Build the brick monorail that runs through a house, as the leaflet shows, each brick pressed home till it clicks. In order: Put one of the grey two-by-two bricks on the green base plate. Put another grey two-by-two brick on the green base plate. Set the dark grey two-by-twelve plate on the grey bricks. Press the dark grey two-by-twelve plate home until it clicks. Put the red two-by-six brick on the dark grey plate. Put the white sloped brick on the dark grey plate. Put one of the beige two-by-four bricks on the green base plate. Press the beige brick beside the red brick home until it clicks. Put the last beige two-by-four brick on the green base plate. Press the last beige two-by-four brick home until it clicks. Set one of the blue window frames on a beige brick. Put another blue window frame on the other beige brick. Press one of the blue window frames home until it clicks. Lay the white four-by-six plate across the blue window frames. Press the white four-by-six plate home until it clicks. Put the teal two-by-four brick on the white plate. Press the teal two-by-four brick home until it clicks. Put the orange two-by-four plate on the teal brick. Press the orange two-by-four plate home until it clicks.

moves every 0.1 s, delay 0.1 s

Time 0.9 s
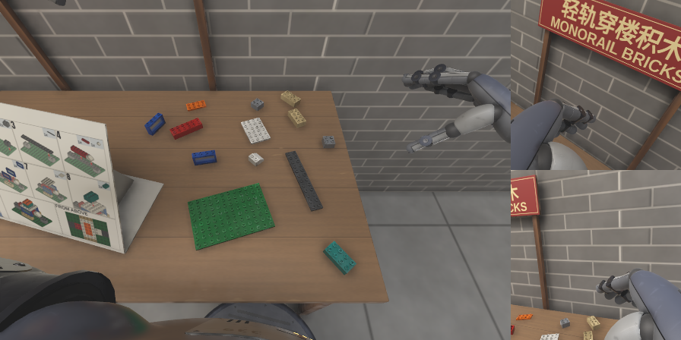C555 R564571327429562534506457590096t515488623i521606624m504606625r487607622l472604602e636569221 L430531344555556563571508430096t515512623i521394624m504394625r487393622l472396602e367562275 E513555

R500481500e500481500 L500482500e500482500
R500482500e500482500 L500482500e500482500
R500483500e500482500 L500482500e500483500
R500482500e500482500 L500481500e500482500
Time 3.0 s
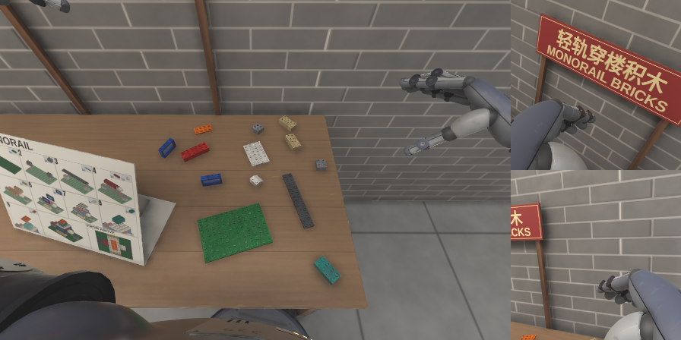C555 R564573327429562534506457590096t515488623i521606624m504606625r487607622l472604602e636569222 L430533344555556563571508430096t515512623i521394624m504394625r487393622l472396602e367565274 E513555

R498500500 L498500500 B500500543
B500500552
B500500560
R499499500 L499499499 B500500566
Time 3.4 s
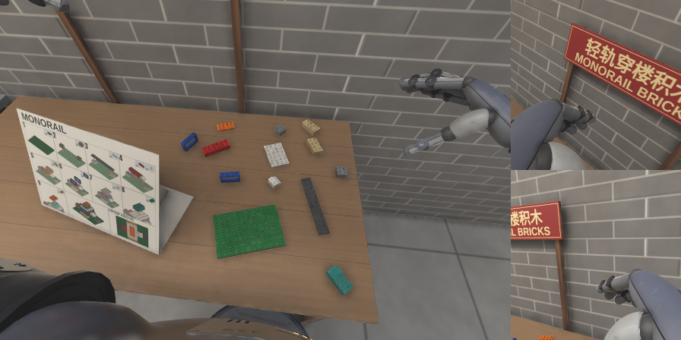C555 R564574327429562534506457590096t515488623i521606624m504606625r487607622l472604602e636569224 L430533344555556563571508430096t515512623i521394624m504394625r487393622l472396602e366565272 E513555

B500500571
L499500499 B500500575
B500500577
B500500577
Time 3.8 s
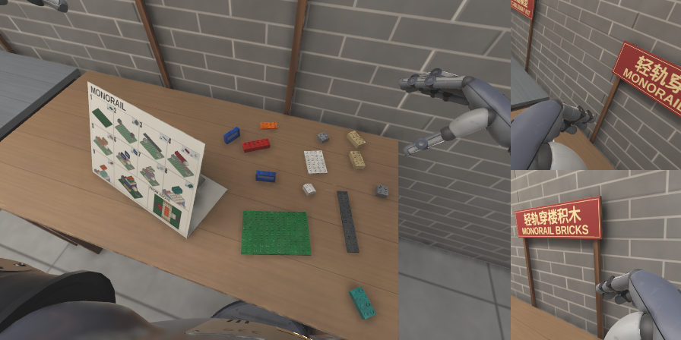C555 R564573327429562534506457590096t515488623i521606624m504606625r487607622l472604602e636570225 L430533344555555563571508430096t515512623i521394624m504394625r487393622l472396602e366566272 E513555

R500500500 B500500575
B500500572
B500500567
B500500560
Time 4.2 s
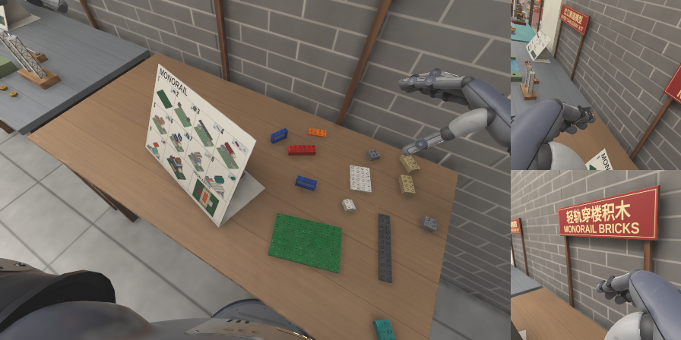C555 R564573327429562534506457590096t515488623i521606624m504606625r487607622l472604602e636570224 L430533344555555563571508430096t515512623i521394624m504394625r487393622l472396602e367566272 E513555

B500500552
L501500500 B500500543
B500500532
R502500499 L502499500 B500500521
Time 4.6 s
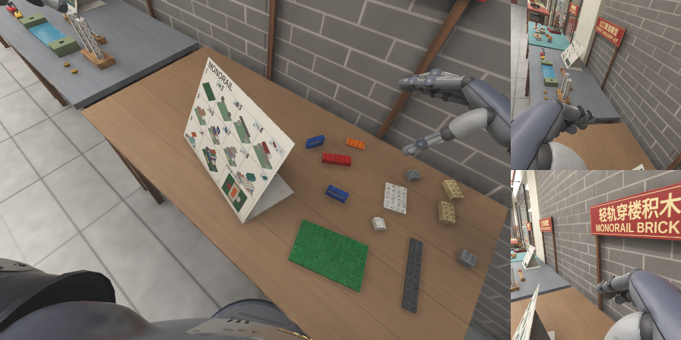C555 R564573327429562534506457590096t515488623i521606624m504606625r487607622l472604602e636570222 L430533344555555563571508430096t515512623i521394624m504394625r487393622l472396602e367566274 E513555

B500500510
L502499501
L501500501
hold
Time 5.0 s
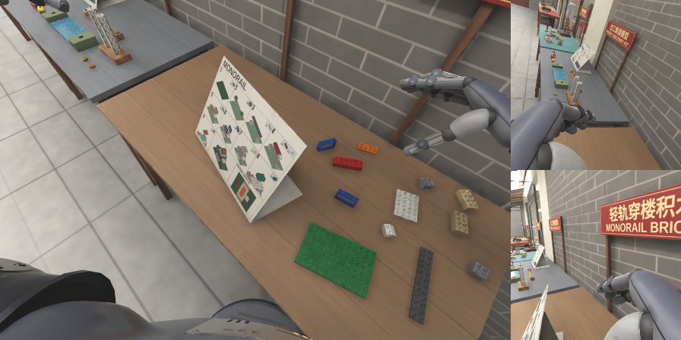C555 R564573327429562534506457590096t515488623i521606624m504606625r487607622l472604602e636569220 L430533344555556563571508430096t515512623i521394624m504394625r487393622l472396602e368565276 E513555

hold
hold
hold
Ri499500500m500490500r500497501
Ri497500500m500466493r500476499l501488505
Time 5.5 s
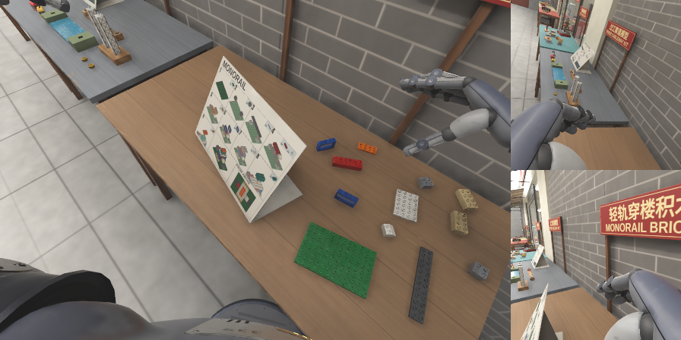C555 R564573327429562534506457590096t515488623i521606624m504604625r487606622l472604602e636569220 L430533344555555563571508430096t515512623i521394624m504394625r487393622l472396602e368565276 E513555

Ri495500500m501445471r501442481l504457504
Ri495500500m502450457r502440455l507437481
Rm502472461r503461449l506449456
Rm501492479r502489464l503477457
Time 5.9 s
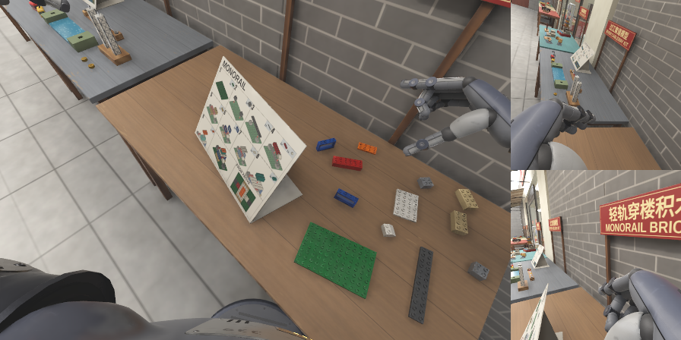C555 R564573327429562534506457590072t515488623i516605624m506545585r489541582l478541586e636569220 L430533344555555563571508430096t515512623i521394624m504394625r487393622l472396602e368565276 E513555

Rm501497492l500498474
Rm500500495r500500495l500501494
Rm500500496l501500498
Rl501500498
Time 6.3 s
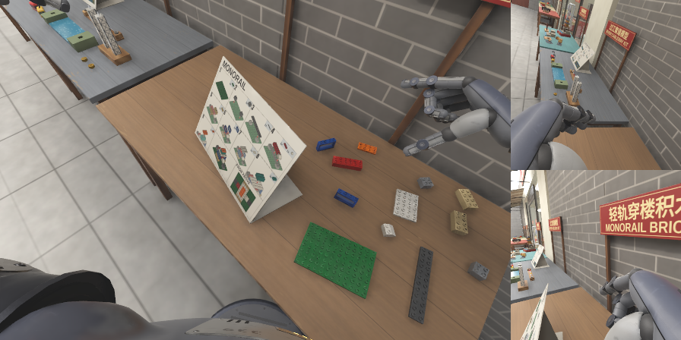C555 R564573327429562534506457590072t515488623i515605624m506544575r490540567l479538562e636569220 L430533344555555563571508430096t515512623i521394624m504394625r487393622l472396602e368565276 E513555

Rr500500499
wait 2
R500499500500500501500
R499498500499500504500
R498497500497501507500
R496495501495501511500
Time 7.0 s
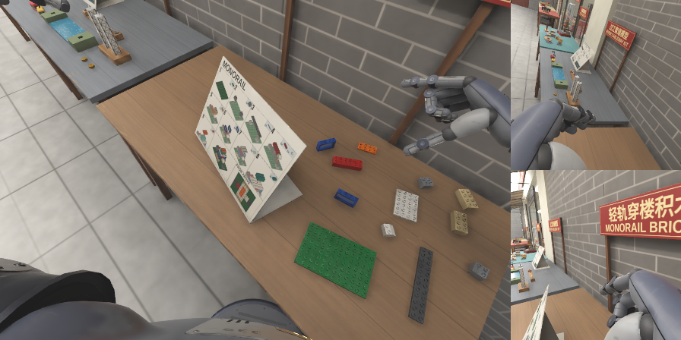C555 R564573327427559533508459591072t515488623i515605624m506544575r490540566l479539560e636570220 L430533344555555563571508430096t515512623i521394624m504394625r487393622l472396602e368565276 E513555

R495493501494501516500
R496490501492502520500
R496489502490502524500
R497486503488502528500
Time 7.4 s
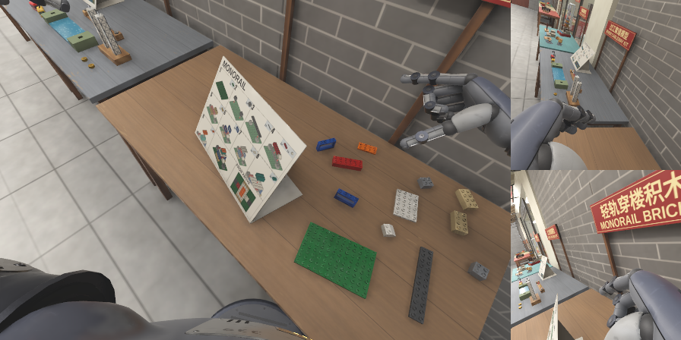C555 R561569327414542530519472594072t515488623i515605624m506544575r490540566l479539560e635572221 L430533344555556563571508430096t515512623i521394624m504394625r487393622l472396602e368565276 E513555

R499485504486502532500
R501484505485503535500e497512501
R504483506483502538500
R508483507482501542500
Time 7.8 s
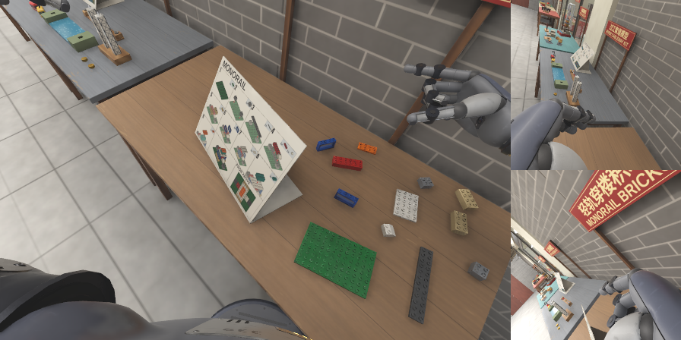C555 R561560329404501529529506596072t515488623i515605624m506544575r490540566l479539560e634577222 L430533344555555563571508430096t515512623i521394624m504394625r487393622l472396602e368565276 E513555

R513484509481501545500
R518486510479501547500e494516501
R522490512478500550500e494517500
R526495513478499553500
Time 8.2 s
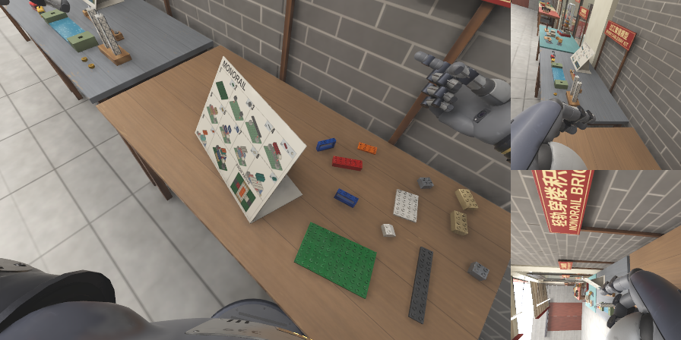C555 R568551334424448538509549587072t515488623i515605624m506544575r490540566l479539560e632584223 L430533344555556563571508430096t515512623i521394624m504394625r487393622l472396602e368565276 E513555

R530500514478499555500
R533507514478498556500
R534514514478497558500
R534521513479497559500
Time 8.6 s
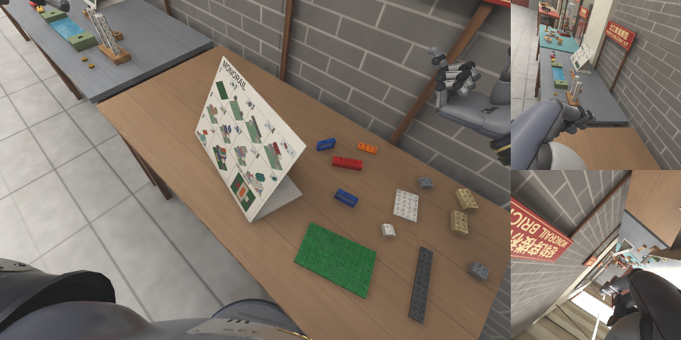C555 R584552341482422560457561566072t515488623i515605624m506544575r490540566l479539560e628592222 L430533344555556563571508430096t515512623i521394624m504394625r487393622l472396602e368565276 E513555

R533527511480498560500e490517496
R530534509481498561500e491515495
R526539507482498562500e489516495
R522542505484499562500e488517495
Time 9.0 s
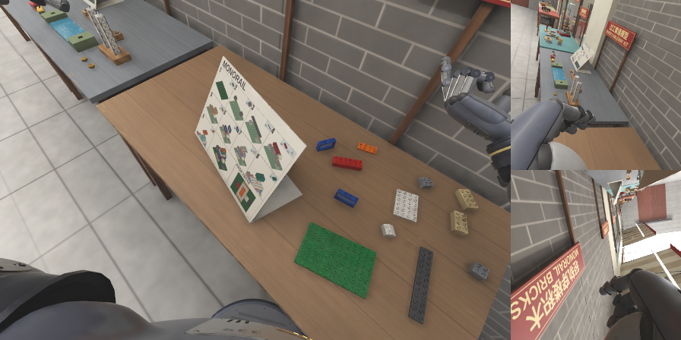C555 R600566346540456580415515551072t515488623i515605624m506544575r490540566l479539560e623599220 L430533344555556563571508430096t515512623i521394624m504394625r487393622l472396602e368565276 E513555

R518544502485500561500e488516494
R513546499486501560500e488515493
R509545497488503558500e487515493
R505543495489504556500e487514493
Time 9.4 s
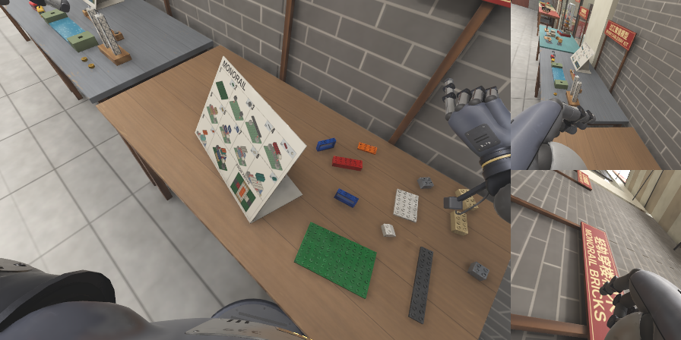C555 R608589347552521583432451555072t515488623i515605624m506544575r490540566l479539560e618606217 L430533344555556563571508430096t515512623i521394624m504394625r487393622l472396602e368565276 E513555

R502541494490505554500e488513493
R499539493491506552500e488512493
R497535492492507549500e488511493
R495532491492508546500e489509493
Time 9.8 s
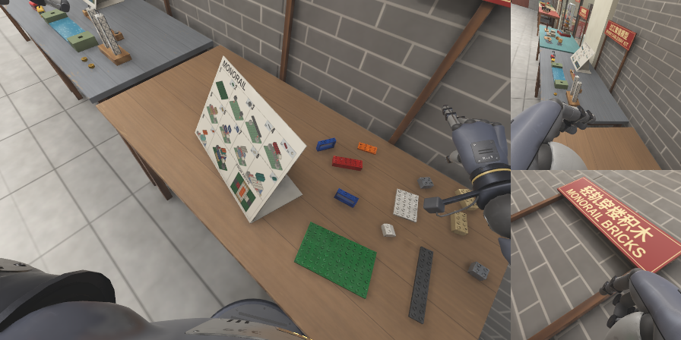C555 R607608344521565573491426567072t515488623i515605624m506544575r490540566l479539560e613611214 L430533344555556563571508430096t515512623i521394624m504394625r487393622l472396602e368565276 E513555

R494528491492508542500e490508494
R494525492493508538500e490508494
R495522492494508534500e491507494
R495519492495508530500e492506494
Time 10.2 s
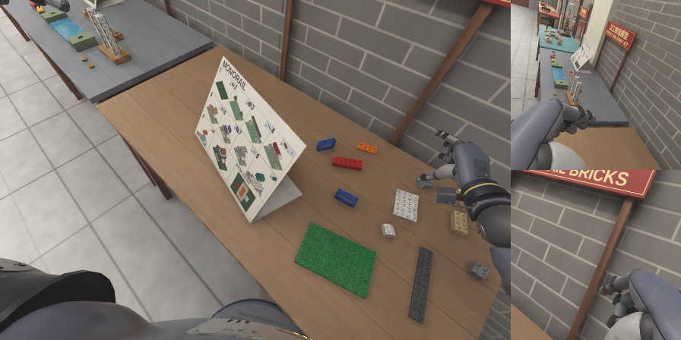C555 R604621339484574565542445572072t515488623i515605624m506544575r490540566l479539560e608615211 L430533344555555563571508430096t515512623i521394624m504394625r487393622l472396602e368565276 E513555

R495516493495508526500e493505495
R496513494495506522500e494504496
R497510495496505518500e495503497
R497508497497504513500e497502498
